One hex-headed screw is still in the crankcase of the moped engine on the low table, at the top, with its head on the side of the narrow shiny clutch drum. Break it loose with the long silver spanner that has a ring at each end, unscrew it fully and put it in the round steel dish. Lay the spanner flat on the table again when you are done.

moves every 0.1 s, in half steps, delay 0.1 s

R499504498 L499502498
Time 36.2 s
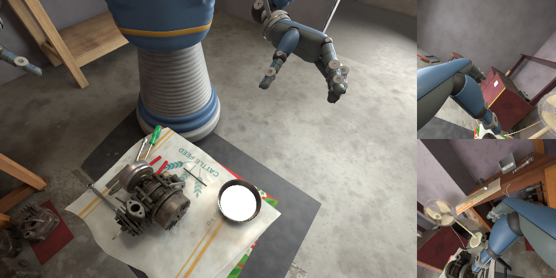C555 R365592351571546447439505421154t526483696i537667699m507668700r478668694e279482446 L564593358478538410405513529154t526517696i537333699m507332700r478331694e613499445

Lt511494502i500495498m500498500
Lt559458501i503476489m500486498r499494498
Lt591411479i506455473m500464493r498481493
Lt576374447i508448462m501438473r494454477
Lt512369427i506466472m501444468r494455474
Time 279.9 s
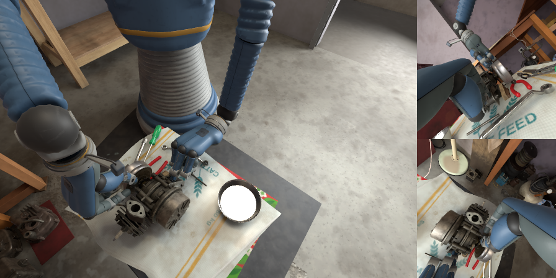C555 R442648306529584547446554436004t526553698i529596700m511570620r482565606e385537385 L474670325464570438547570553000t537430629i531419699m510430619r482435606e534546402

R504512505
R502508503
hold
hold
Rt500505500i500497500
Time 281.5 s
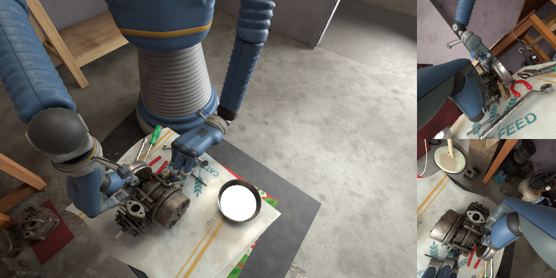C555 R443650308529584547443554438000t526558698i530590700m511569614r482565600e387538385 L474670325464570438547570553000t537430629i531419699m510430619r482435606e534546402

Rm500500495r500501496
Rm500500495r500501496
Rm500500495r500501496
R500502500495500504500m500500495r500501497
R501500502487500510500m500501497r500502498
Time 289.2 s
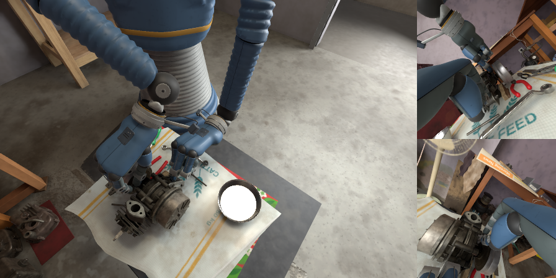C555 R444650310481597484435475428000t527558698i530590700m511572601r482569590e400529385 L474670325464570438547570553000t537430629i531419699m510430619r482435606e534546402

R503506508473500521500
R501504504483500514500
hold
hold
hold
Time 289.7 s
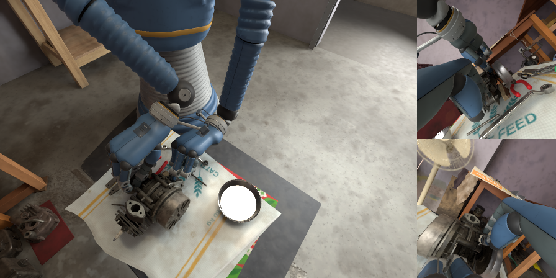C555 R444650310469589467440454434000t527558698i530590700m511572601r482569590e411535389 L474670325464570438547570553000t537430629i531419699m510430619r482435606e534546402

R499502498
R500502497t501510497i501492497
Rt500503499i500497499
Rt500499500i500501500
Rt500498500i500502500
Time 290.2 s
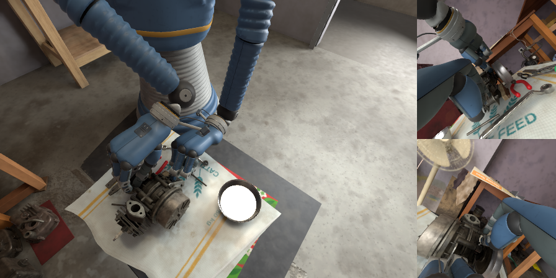C555 R444650310468589467440454434000t526556698i530590700m511572601r482569590e411535390 L474670325464570438547570553000t537430629i531419699m510430619r482435606e534546402

Rt501497500i500503500
Ri500504500
hold
Ri499503500m500500503r500498504
R499504498502500499500t499500500m500495507r500497509
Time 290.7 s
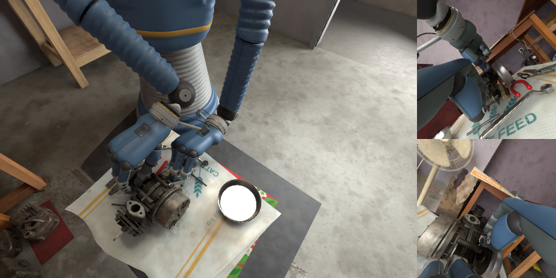C555 R444650310468589467440454434004t527553698i530595700m511572601r482569590e411535389 L474670325464570438547570553000t537430629i531419699m510430619r482435606e534546402

R496502495513500490500m500500508r500496510
R492500493524500481500m500497508r500499509
R490498490533500474500m499501511r500499507
R489498489539500469500
R490498487541500468500
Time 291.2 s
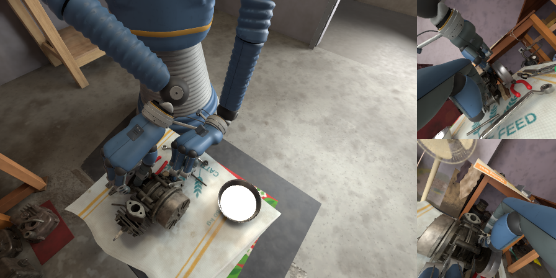C555 R444650310477595479436469430004t526553698i529596700m511569616r482565605e405531387 L474670325464570438547570553000t537430629i531419699m510430619r482435606e534546402

R490498485542500467500i500501500m500501502r500500501
R490500485540500466500m500500501
R489500486540500466500m500500501
R490502487538498465500
R490504487540498466500
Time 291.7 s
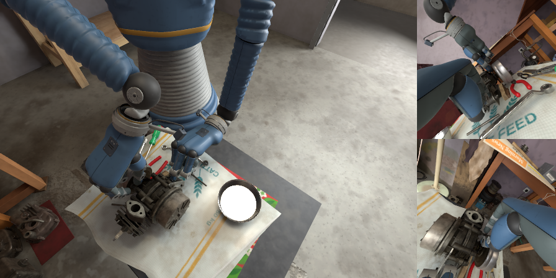C555 R443650309498600509433505426005t526553698i529597700m511570620r482564606e390526383 L474670325464570438547570553000t537430629i531419699m510430619r482435606e534546402

R490504487538500468500
R489506486538500468500
R490508487535500467500
R489508489533500471500
R491508492526502477500
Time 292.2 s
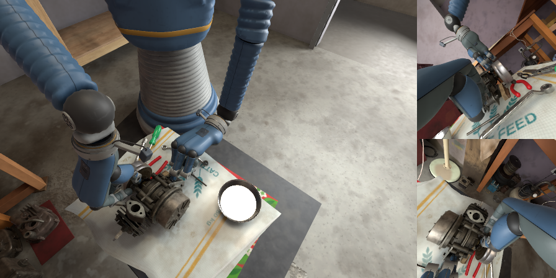C555 R443650308520591537439541432005t526553698i529597700m511570620r482564606e383532384 L474670325464570438547570553000t537430629i531419699m510430619r482435606e534545402

R495506494518502484500
R498506497508500491500
R499504498502500496500
hold
Rt500505500i500497500
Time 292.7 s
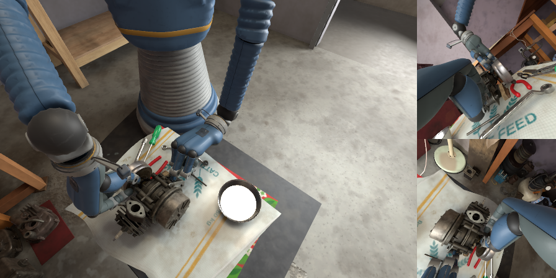C555 R443650308529583547443554438005t526553698i529597700m511570620r482564606e388538385 L474670325464570438547570553000t537430629i531419699m510430619r482435606e534545402

Ri500496500
Rt500505500
Rt500499500i500496501
Ri500496500
Rt500499500i501494500
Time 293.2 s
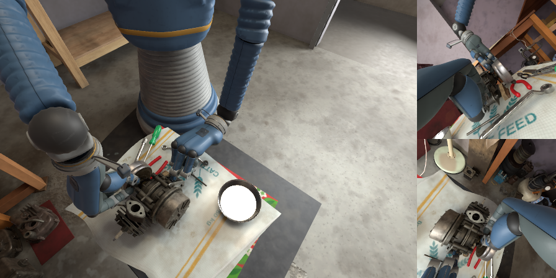C555 R442650308529584546443554438000t526556698i529592701m511570620r482564606e387537385 L474670325464570438547570553000t537430629i531419699m510430619r482435606e534546402

Rt500502499i500498499
Rt501507498i501494498m500500498r500500499
Rt501512497i501490497m500499495r500500495
Rt501514496i502487496m500499495
R500502500498500501500m500500495r500500495
R501500502492500506500m500500495r500500495
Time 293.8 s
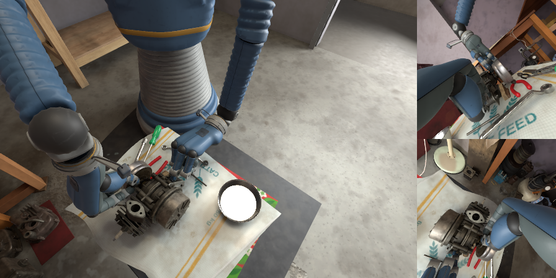C555 R442650308529584546443554438000t526557698i530590700m511569615r482565602e387537385 L474670325464570438547570553000t537430629i531419699m510430619r482435606e534546402

R502498503483500514500m500500495r500501495
R505496506473500521500i502487496m500500495r500501496
R507496509467500526500m500500495r500501496
R507496509464500528500m500500495r500501496
R509498511462498530500t502513496m500500495r500501496e516464495
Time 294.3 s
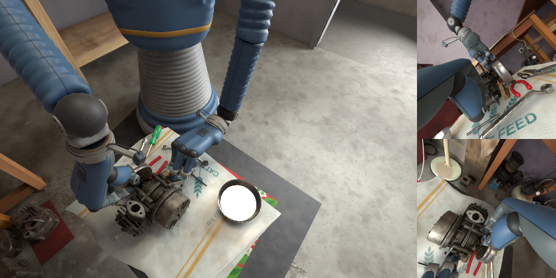C555 R443650308520592535438539432000t526557698i530589700m511570607r482566595e382532384 L474670325464570438547570553000t537430629i531419699m510430619r482435606e534546402

R509498511461498531500e533474497
R509500511461498531500m500502497r500502498
R507500512462500532500
R507502512462500532500
R507504512462500532500
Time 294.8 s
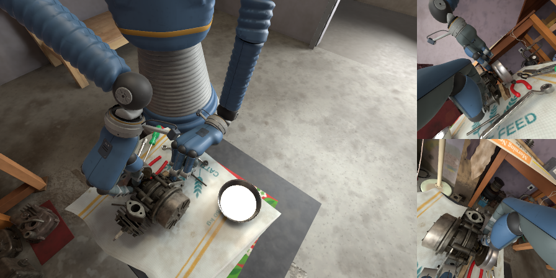C555 R443650309499600506434504425000t526557698i530589700m511572601r482568590e387525383 L474670325464570438547570553000t537430629i531419699m510430619r482435606e534546402

R507506512462500532500
R507506512462500532500
R504508512463500531500
R503506510468500528500
R502506509473500521500
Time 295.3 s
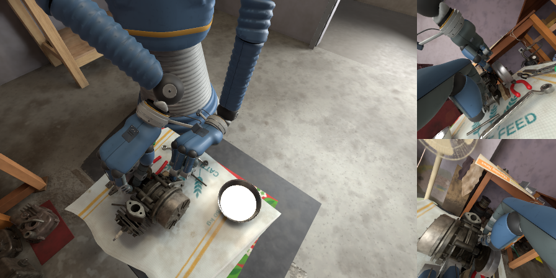C555 R444650310477595479437469429000t526557698i530589700m511572601r482568590e403529386 L474670325464570438547570553000t537430629i531419699m510430619r482435606e534546402

R501506504483500514500
hold
hold
hold
R499504498
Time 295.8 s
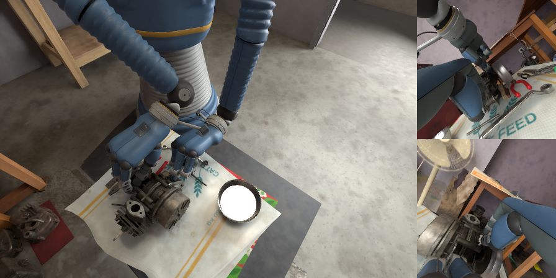C555 R444650310469589467440454434000t527557698i530589700m511572601r482568590e411534389 L474670325464570438547570553000t537430629i531419699m510430619r482435606e534546402

R500504497t501510498i502490497
Rt500503499i500497499
Rt500499500i500501500
Rt500498500i499502500
Rt501497500i500503500
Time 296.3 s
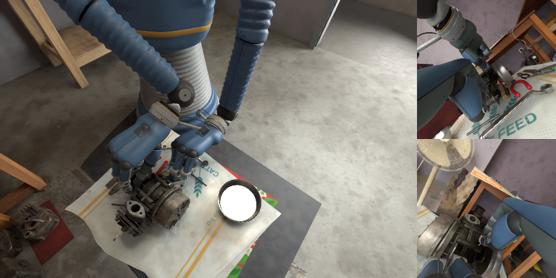C555 R444650310468589467440454434000t526555698i530590701m511572601r482568590e411535389 L474670325464570438547570553000t537430629i531419699m510430619r482435606e534546402

Rt501496500i500504500
Ri499506500m500498508r500498507
Rt499500500m500499506r500496510
Rm500499511r500496511
Rt500502500m500500507r500499508
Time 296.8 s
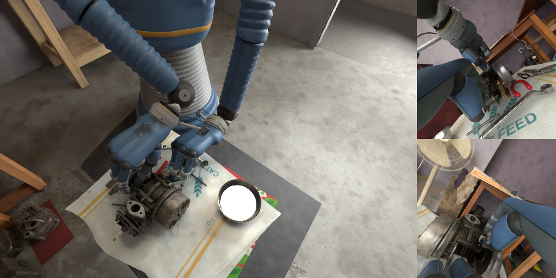C555 R444650310469589467440454434006t526552698i529597701m511570607r482565598e411535389 L474670325464570438547570553000t537430629i531419699m510430619r482435606e534546402

R499502498502500499500t500501500m500501506r500500506
R496502495511502491500i500499500m500500504
R494500492524502481500m500500504
R490498487533500474500m500500503
R490496487539500469500m500500503
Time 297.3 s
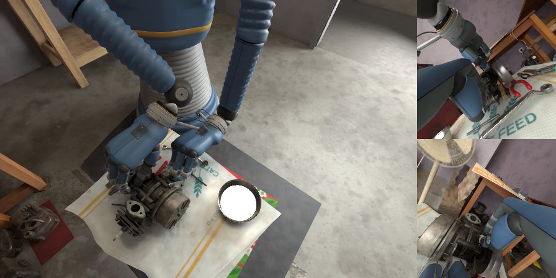C555 R444650310473593474438462431004t526553698i529597701m511570617r482564606e409533388 L474670325464570438547570553000t537430629i531419699m510430619r482435606e534546402

R490496487541500468500
R490498487542500467500
R489500486540500466500
R489500486540498466500
R490502487540498466500r500500501
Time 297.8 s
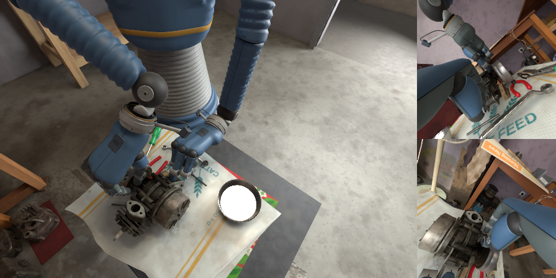C555 R443650309494600503433498426004t526553698i529597701m511570620r482564606e393526384 L474670325464570438547570553000t537430629i531419699m510430619r482435606e534546402

R490502487540500466500
R490504487540500466500
R489506486537500466500
R490508487535500467500
R490510490533500471500
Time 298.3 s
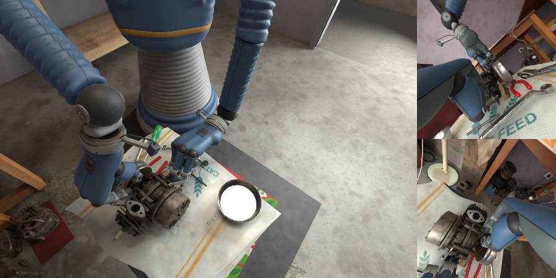C555 R443650308516593532437535430004t526553698i529597701m511570620r482564607e383529383 L474670325464570438547570553000t537430629i531419699m510430619r482435606e534545402

R491508492526502477500
R495506494518500484500
R498504497508500491500
hold
R499504498
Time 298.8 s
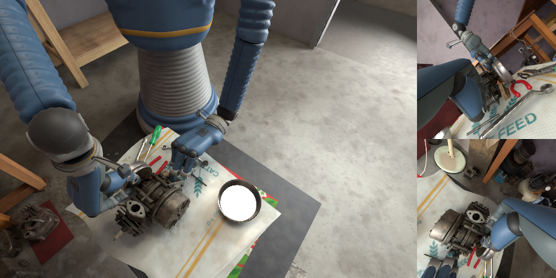C555 R443650308529583547443554438004t526553698i529597701m511570620r482564607e387537385 L474670325464570438547570553000t537430629i531419699m510430619r482435606e534545402

Rt500504500i501494500
Rt500505500i501493500
Rt500505500i501493500
Rt500500499i501493500
Rt501505498i501494498m500500499r500500499
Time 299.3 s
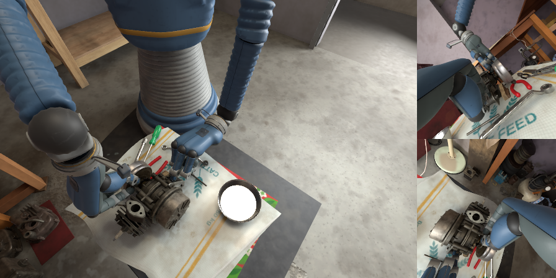C555 R443650308528584546443554438000t526556699i530591701m511570620r482564607e387537385 L474670325464570438547570553000t537430629i531419699m510430619r482435606e534546402

Rt501510497i502490496m500500495r500500495
R501502502498500501500t501515496i502487494m500499495
R501500502492500506500m500499495r500500495
R502498503483500514500m500500495r500500495
R503496508473500521500i502487496m500500495r500501495
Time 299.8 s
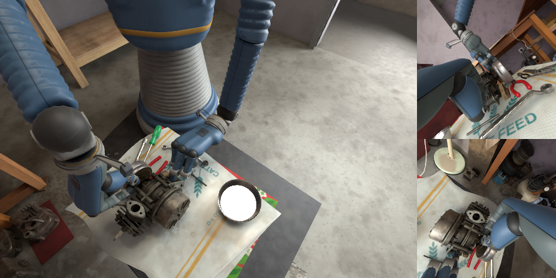C555 R443651308527585544442551437000t526557698i530589700m511569613r482564601e387537385 L474670325464570438547570553000t537430629i531419699m510430619r482435606e534546402

R506494511467500526500m500500495r500501496
R506496511464500528500t502513496m500500495r500501496
R507496512462500530500m500500495r500501496
R509498511462500530500m500500495r500501496
R509500511461500531500e550480502
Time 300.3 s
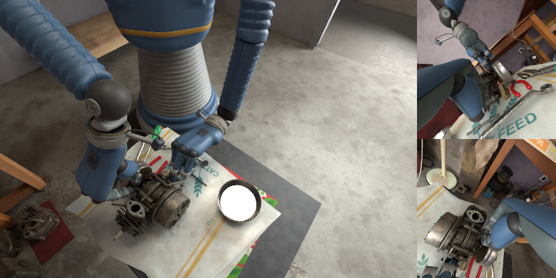C555 R443650308510597521435522427000t526558697i530589700m511570605r482566593e383527383 L474670325464570438547571553000t537430629i531419699m510430619r482435606e534546402

R507500512462500532500m500502497r500502498e562494505
R507502512462500532500
R505504513463500531500
R505506513463500531500
R505506513463500531500
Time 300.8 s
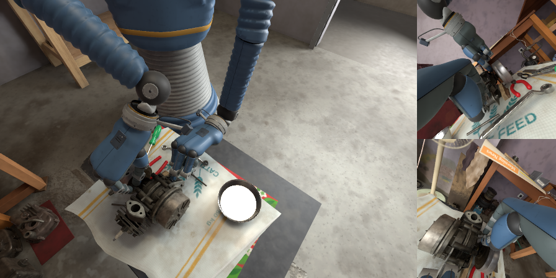C555 R443650309488599492434486426000t526557697i530589700m511572601r482568591e394525384 L474670325464570438547570553000t537430629i531419699m510430619r482435606e534546402

R507506512463500531500
R507508509468500528500
R506506508474500523500
R502506506484500515500
hold
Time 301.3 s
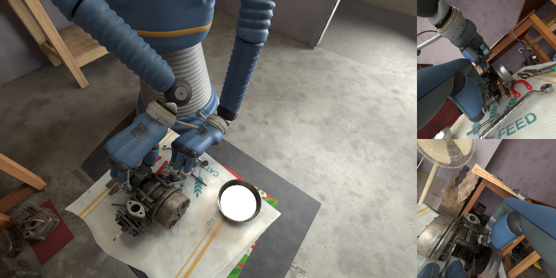C555 R444650310470590469440457433000t526557697i530589700m511572601r482568591e409532388 L474670325464570438547570553000t537430629i531419699m510430619r482435606e534546402

hold
L498530507
hold
Rt503513497r500501499
L499528508
R499500498500500497500 L499524508
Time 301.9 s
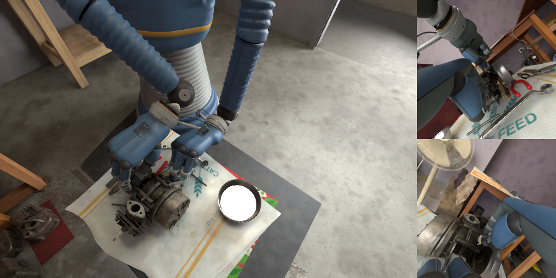C555 R443650310468589467441454434000t526557698i530589700m511572601r482569590e411534389 L474670325464570438547570553000t537430629i531419699m510430619r482435606e534546402

R499494498503500495500 L499518508
R498486497508500494500 L498512507
R498478497511500491500 L498508507
R495472497513500490500 L498500507
R493468495516502488500 L499492508
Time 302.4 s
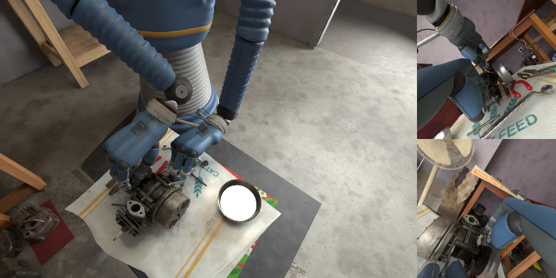C555 R444647310471591471439459432000t526557698i530589700m511572601r482569590e409531388 L474670325465571439548570553000t537430629i531421699m510430619r482435606e534544402

R496466495519500485500 L502482509i501505498
R493464495520500484500 L506476508i501503498
R493464495520500484500 L512472506500498500500i500499500
R495462494520500484500 L525466509502496499500i499498501
R500460490519496485500 L542458515503492500500
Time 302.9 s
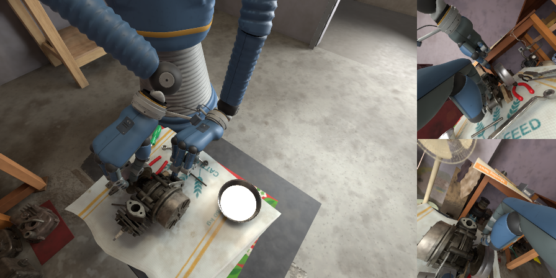C555 R443641310481597483436474428000t526557698i530589700m511572601r482569590e399521384 L475666327466572439548569554000t536431629i532425698m510430619r482435606e535539400

R509460488516492488500 L560444521506488501500
R517462486509484493500 L574434526506484501500
R534466486503478495500 L583428534508480501500
R551470488500472497500 L592428542510474500500
R572478492498466497500 L597426549511470501500e577408511
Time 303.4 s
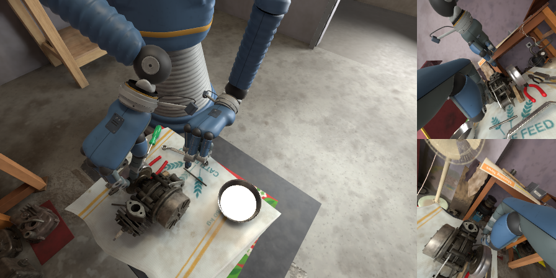C555 R447633307488599490441485420000t526557698i530589700m511572601r482569590e392513382 L489654332473574439542566562000t537430629i532423698m510430619r482435606e543525399

R589484496496462498500e527492502 L600424553513468500500
R600488498496460498500 L602424555514468502500
R606490498495458497500 L602424555514466502500
R607492500495458497500 L602426555514466502500
R608490502495458497500 L602424555513466500500
